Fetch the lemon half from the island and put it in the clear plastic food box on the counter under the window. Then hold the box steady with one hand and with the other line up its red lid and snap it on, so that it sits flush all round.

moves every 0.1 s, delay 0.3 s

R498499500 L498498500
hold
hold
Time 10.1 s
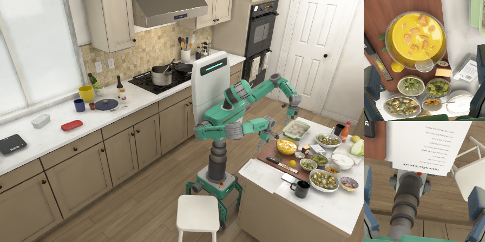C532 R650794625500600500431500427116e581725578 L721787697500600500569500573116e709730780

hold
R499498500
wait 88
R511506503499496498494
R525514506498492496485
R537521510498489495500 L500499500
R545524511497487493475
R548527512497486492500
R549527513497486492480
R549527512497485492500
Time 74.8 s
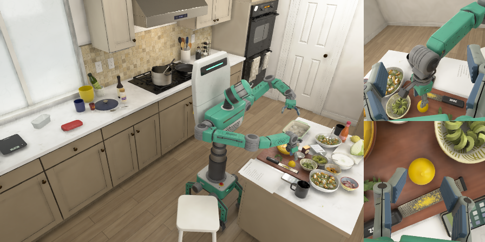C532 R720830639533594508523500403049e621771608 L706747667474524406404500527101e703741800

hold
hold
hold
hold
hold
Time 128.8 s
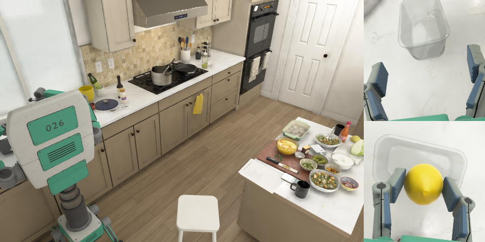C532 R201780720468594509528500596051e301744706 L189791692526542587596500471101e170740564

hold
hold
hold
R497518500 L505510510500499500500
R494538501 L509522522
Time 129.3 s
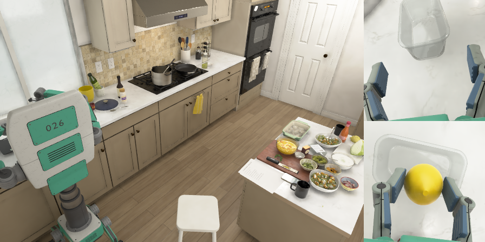C532 R201780720468594509528500596051e301744706 L189791692526542587596500471101e170740564

R493546502 L511526529
R495540502 L510521528
R498529499500500500500 L510513526
R499521498 L509506523501499500500
R500510499 L506501514
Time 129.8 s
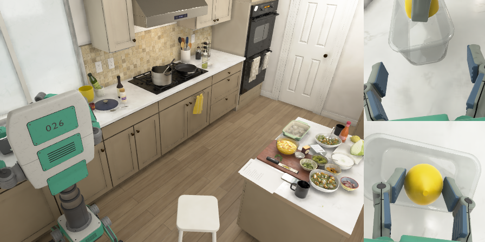C532 R198793721469595509528500596051e300750707 L191798700525543587596500472101e172746572

R501503499
L500498498
R500499498500500500515 L499498498500500500472
hold
hold
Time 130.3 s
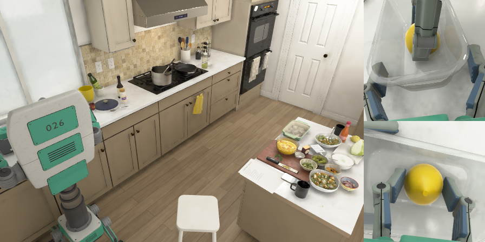C532 R197803721469595509528500596051e299755708 L195803710525542587596500473101e177751582

hold
hold
hold
hold
hold
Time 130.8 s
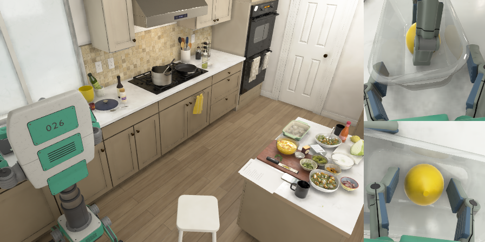C532 R197804721469595509528500596067e299755708 L195803710525542587596500473092e177751582

hold
hold
hold
hold
R500498498
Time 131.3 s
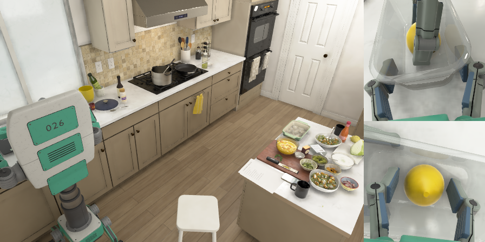C532 R197803721469595509528500596067e299755708 L195803710525542587596500473078e177751582

hold
hold
hold
hold
hold
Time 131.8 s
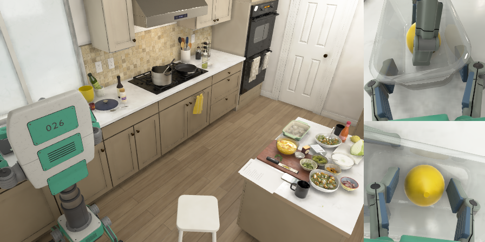C532 R197803721469595509528500596067e299755708 L195803710525542587596500473078e177751582

R503484498
R506469497
R510456496
R514453495499502500507e505483498
R520463493495513498500e508488500
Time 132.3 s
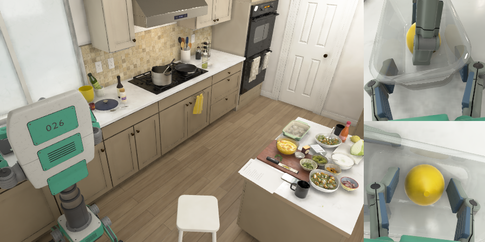C532 R197803721469595509528500596067e299754708 L195803710525542587596500473078e177751582

R527479491490524497515e511491503 L501498498
R532492491486531496500 L503498496
R536498490485534495522 L506498493
R536500489484535495500 L509498490
R536501489484535496508 L510498488
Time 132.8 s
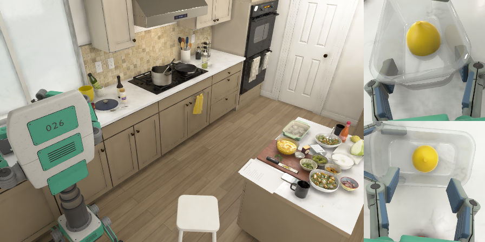C532 R206783719472596507545506589067e306745708 L195803710525542587596500473078e177751582

R536501489484534496500 L511498488
R536501489484534495508 L511498488
R536501489484535495500 L509498489
R536501489484535495500 L507498491
R536500490484535495500
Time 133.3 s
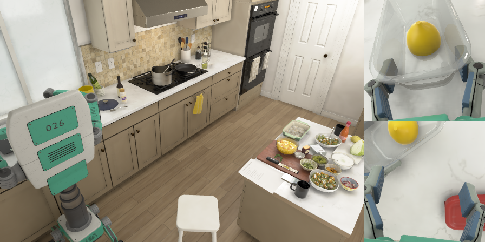C532 R225783714480598495589521541097e320744714 L199803705525542587596500473078e176749579

R536500490485534495500
R536501489485534495500
R534500489485533496500
R529499491487529496500 L500499498
R522500493489522497500
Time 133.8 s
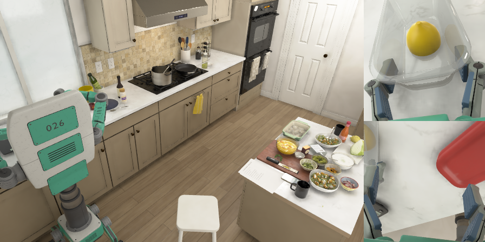C532 R243784710480596481597516480106e340746717 L202803702525542587596500473078e175747577

R512499495494512498500
R504499497498504499500
hold
hold
hold
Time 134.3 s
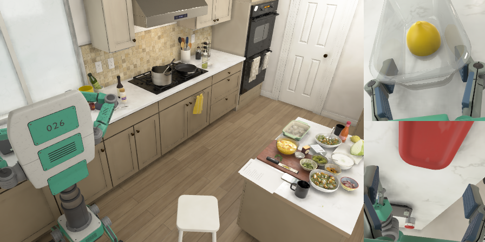C532 R258785706473592471573500432106e356749717 L202803702525542587596500473078e175747577

hold
hold
hold
hold
hold
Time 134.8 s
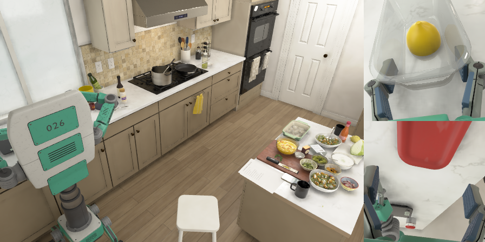C532 R258785705473592471573500432106e356749717 L202803702525542587596500473078e175747577

hold
hold
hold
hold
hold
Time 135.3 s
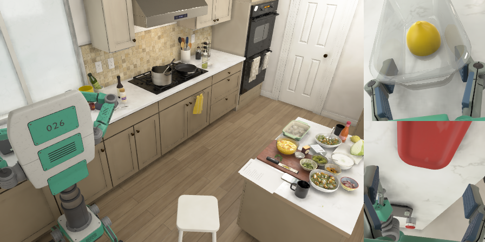C532 R258785705473592471573500432106e356749717 L202803702525542587596500473078e175747577

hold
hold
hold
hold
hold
